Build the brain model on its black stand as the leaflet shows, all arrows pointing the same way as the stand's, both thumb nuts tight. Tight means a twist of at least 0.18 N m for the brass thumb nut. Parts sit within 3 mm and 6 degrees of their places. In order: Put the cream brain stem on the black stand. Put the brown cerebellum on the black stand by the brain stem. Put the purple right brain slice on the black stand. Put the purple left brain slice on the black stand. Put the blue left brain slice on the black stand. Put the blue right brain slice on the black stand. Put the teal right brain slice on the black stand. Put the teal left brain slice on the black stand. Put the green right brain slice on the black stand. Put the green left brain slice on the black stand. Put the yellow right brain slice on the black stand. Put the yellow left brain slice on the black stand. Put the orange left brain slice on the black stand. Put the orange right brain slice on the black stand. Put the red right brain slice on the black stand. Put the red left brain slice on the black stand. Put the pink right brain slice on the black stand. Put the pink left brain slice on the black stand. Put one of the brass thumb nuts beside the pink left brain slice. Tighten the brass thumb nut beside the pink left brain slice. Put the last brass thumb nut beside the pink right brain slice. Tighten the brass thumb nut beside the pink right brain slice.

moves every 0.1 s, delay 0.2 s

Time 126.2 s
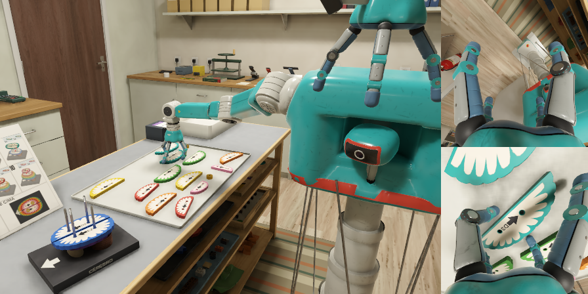C520 R452634581500600500591500458067t500460623i596500608m500540623r410500614e510572544 L551519356500600500411500545126t500573623i573500623m500427623r427500623e614496357

Rt500507499i500500501m500490499r494500495
Rt500520494i498500502m500470490r497500498
Rt500532484i496500504m500456475r501500501
Rt500535481i495500504m500455470r505500504
Rt500535481i495500504r506500505
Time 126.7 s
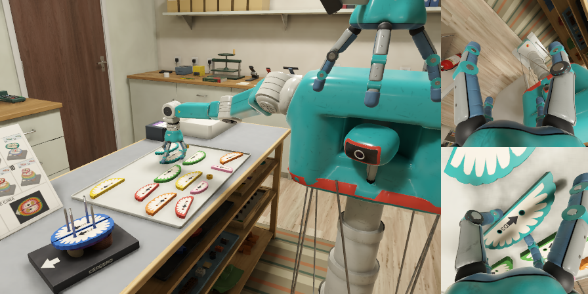C520 R452634581500600500591500458052t500467622i596500609m500532622r407500611e510572544 L551519357500600500411500545126t500573623i573500623m500427623r427500623e614496357

Ri495500504m500456471r506500504
Ri495500504r505500503
Ri494500504
hold
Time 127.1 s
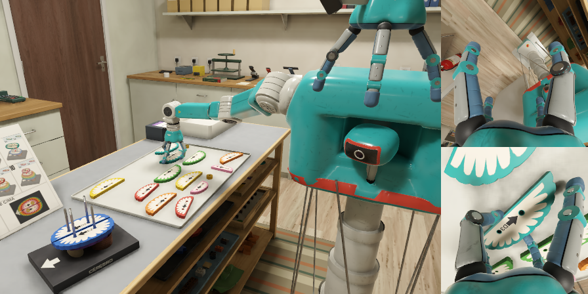C520 R452635581500600500591500458049t500468622i591500613m500530621r412500615e510572544 L551519357500600500411500545126t500573623i573500623m500427623r427500623e614496357

Ri494500504
R498492501i494500503r498500499
R498481500
R495471489500496500500
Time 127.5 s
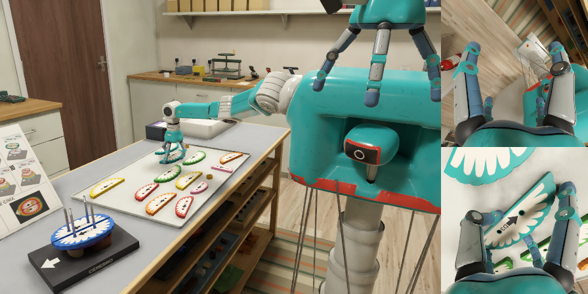C520 R452635581500600500591500458049t500469622i585500617m500531622r417500619e510572544 L551519357500600500411500545126t500573623i573500623m500427623r427500623e614496357

R489466474500491500500i496500502
R484471459500485500500i494500503e509495506
R480480448500480499500e503501500
R479486442499475499500
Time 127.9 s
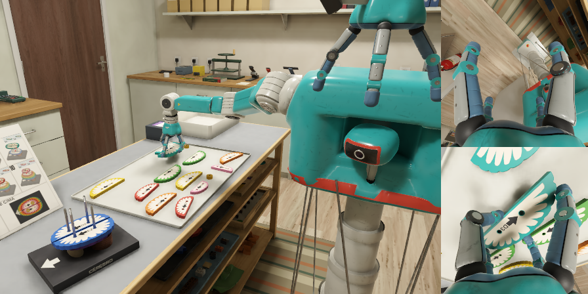C520 R450623575500600500593500464049t500469622i581500619m500531622r416500618e514568547 L551519357500600500411500545126t500573623i573500623m500427623r427500623e614496357

R479487441499471499500
R480487441499469500500
R481487441499467500500e484497493
R481487441500465500500e480497490
